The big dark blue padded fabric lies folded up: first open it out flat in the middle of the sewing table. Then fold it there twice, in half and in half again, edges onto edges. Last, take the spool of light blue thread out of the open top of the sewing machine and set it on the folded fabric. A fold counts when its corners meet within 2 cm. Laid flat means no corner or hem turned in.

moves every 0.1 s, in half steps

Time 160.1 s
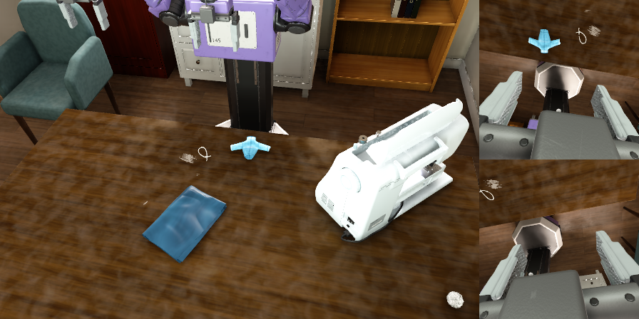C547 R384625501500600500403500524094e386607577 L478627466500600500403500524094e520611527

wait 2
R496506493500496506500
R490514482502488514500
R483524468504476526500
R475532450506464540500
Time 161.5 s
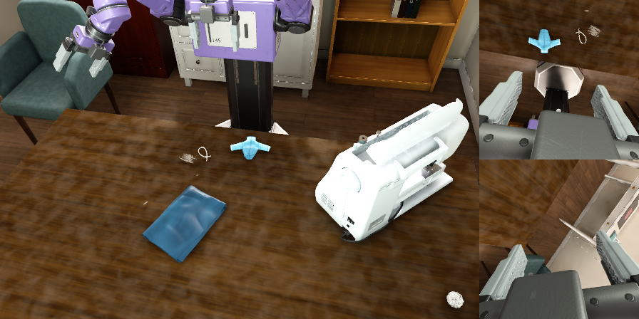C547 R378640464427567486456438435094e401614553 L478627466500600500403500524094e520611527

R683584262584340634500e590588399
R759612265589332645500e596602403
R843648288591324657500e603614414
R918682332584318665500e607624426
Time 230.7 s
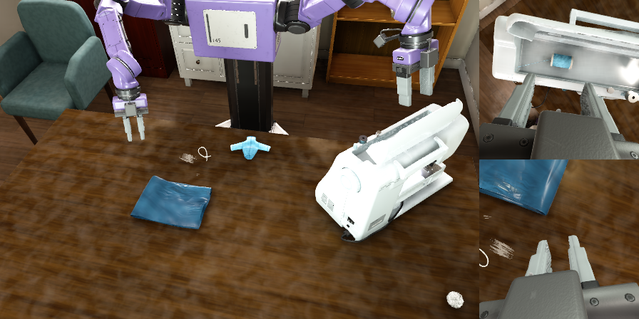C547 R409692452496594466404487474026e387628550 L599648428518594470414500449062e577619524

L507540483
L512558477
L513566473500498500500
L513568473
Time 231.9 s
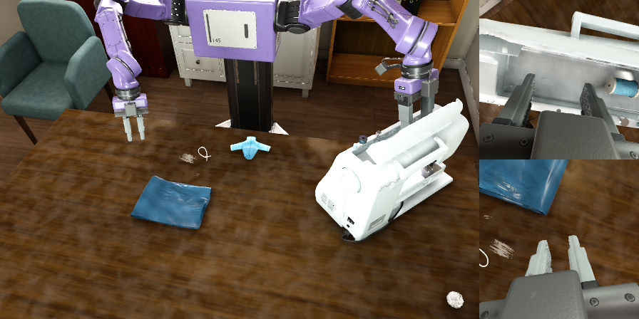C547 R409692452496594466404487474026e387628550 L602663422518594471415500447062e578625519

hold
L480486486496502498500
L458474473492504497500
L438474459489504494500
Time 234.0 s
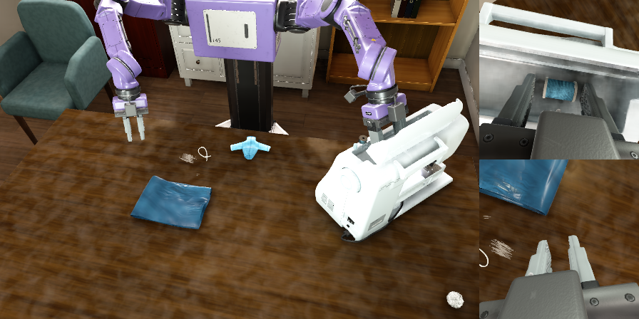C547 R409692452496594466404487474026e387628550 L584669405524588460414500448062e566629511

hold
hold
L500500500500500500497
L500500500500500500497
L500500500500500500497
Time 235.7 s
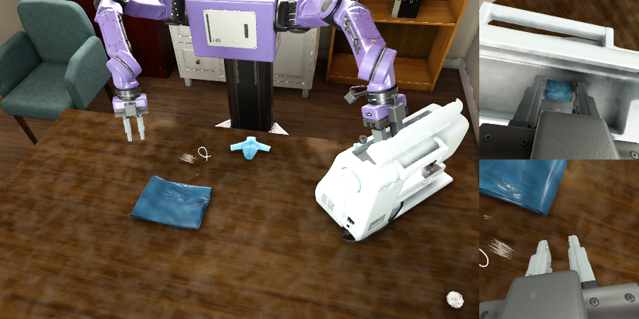C547 R409692452496594466404487474026e387628550 L584669405524588460414500448041e566629511

L500500500500500500497
hold
L500500500500500500497
L500500500500500500497
L500500500500500500497
L500500500500500500497
L500500500500500500497
L500500500500500500497
L500500500500500500497
L500500500500500500497
L500500500500500500497
L500500500500500500497
L500496503500500500497
L497474508500500500497
L492448515500500500497
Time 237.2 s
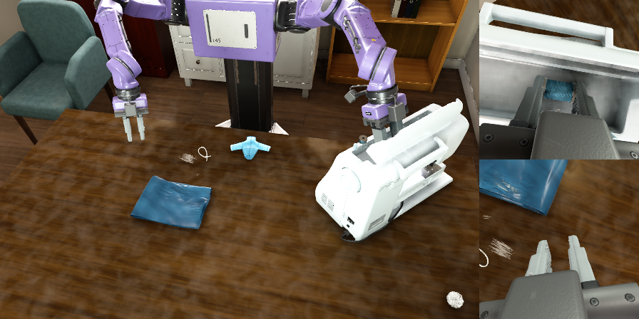C547 R409692452496594466404487474026e387628550 L584668406524588460414500448039e566629511

L489424520500500500497
L481414524500502500497
L459422535503510503497
L430434547507520505497
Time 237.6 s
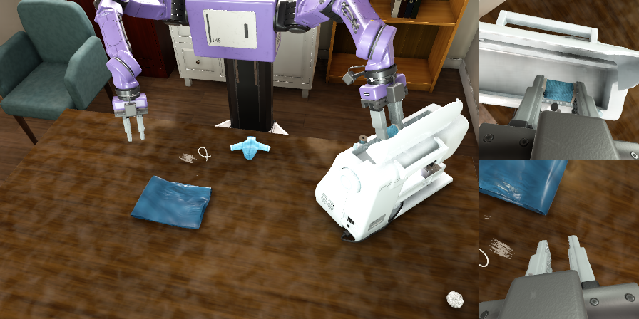C547 R409692452496594466404487474026e387628550 L580656410523589460413500450039e565624513

L398448562512530505500e513442549
L376456570514536507500e512444550
L362470567514540504500e504454541
L353482556512540505500e491466529
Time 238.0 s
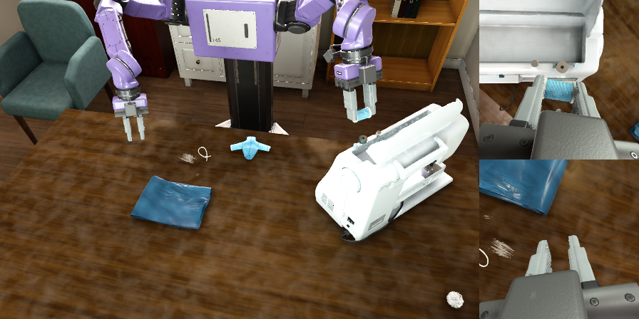C547 R409692452496594466404487474026e387628550 L562650419514591462406500466039e566616521

L346498536508538503500e472478511
L341512518505534503500e458488497
L338520505503532500500e446498486
L336526499501530502497
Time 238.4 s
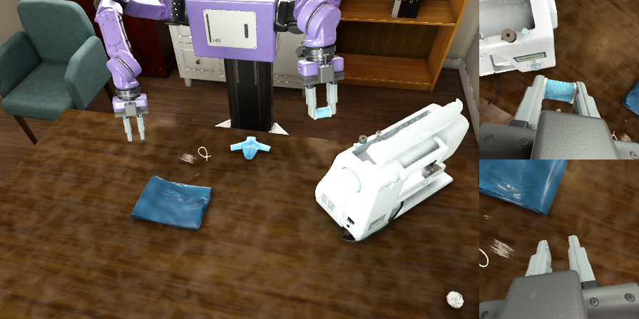C547 R409692452496594466404487474026e387628550 L539651422506593463401500484039e561613522

L337526498500530500497
L339526497500530500497
L339526497500530500497
L340530498498530501497
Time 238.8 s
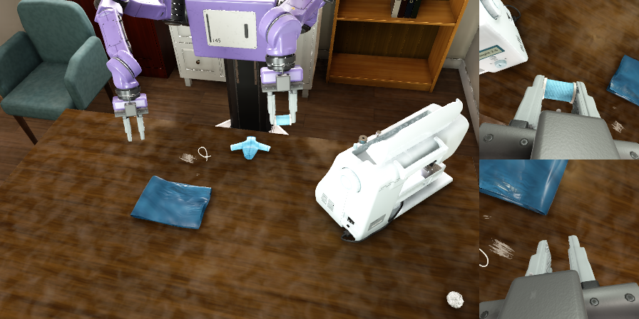C547 R409692452496594466404487474026e387628550 L515655421501593463400501499039e550614518

L347548497494528505497
L357568500487528509497e464514489
L365584500479526513497e481510493
L371594501475526514497e486508493
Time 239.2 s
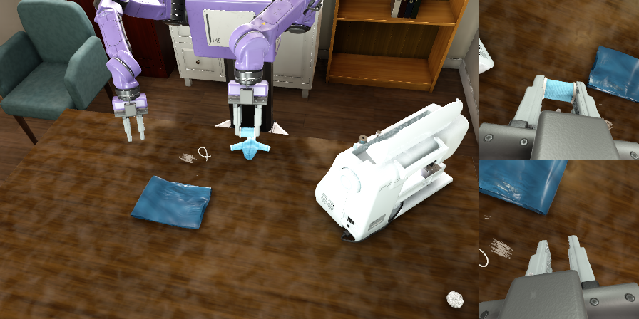C547 R409692452496594466404487474026e387628550 L493665420492590457401497513039e542617515

L372598502473526515497
L372600502473526515497
L371602503473528515497
L372602502475526517497
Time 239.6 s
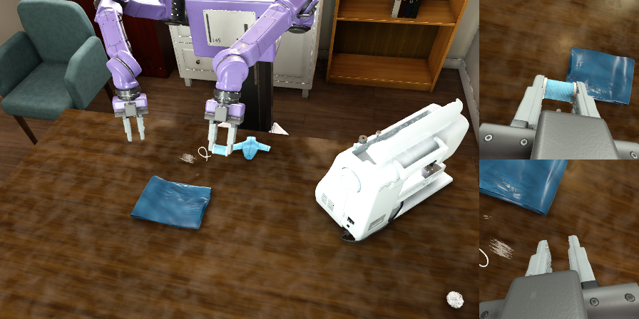C547 R409692452496594466404487474026e387628550 L474679420480583448404493526039e538619514

L372602502473526515497
L374602504475526517497
L374600504472526516497
L378600502473526515497
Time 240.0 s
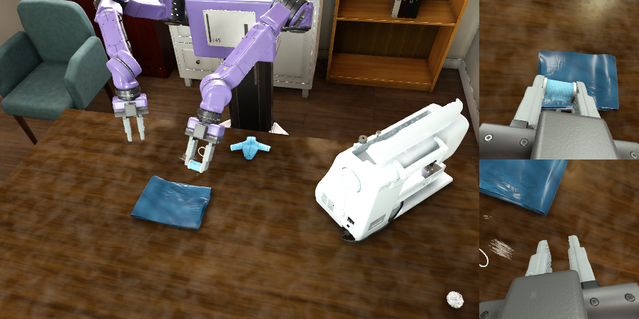C547 R409692452496594466404487474026e387628550 L455695420467573441409490540039e528625512

L398598495479520513497e430574484
L422598486487514509497
L445596476492508507497
L461596470495504504497
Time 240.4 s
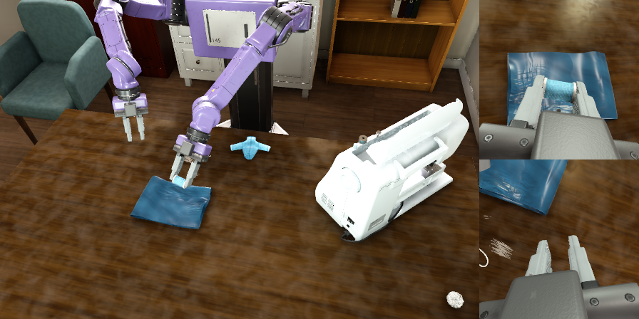C547 R409692452496594466404487474026e387628550 L443709418459567439413490547039e518637509

L472590471498502501497
L479582473498500501497
L487570482499500498497
L495558488497498500497
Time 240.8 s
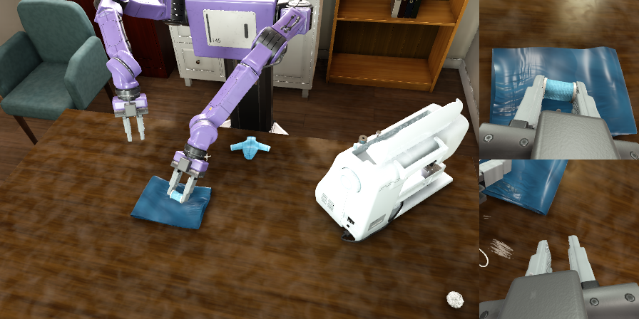C547 R409692452496594466404487474026e387628550 L439721415458567439413489548039e514652507

L500538494499498498497
L502522499500500500497
L502508499500500500497
L502502499500500500497
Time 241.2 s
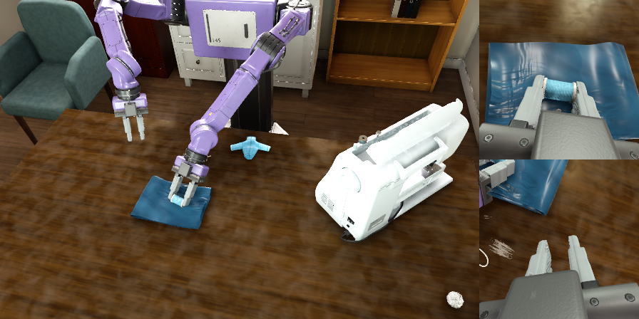C547 R409692452496594466404487474026e387628550 L439725414459567438413490548039e513656507

L500502500500500500497
L500500500500500500497
L500502500500500500517
hold
hold
